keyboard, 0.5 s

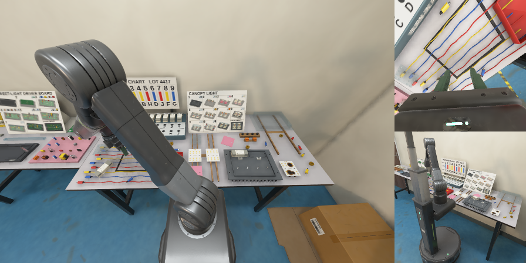R -406 583 434, 1 100 1, 80 0 -59, 48. Base. Head 0 45. Camera 709, 0 71 71, 100 0 0

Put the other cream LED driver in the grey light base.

> a108 f28 s47 q9
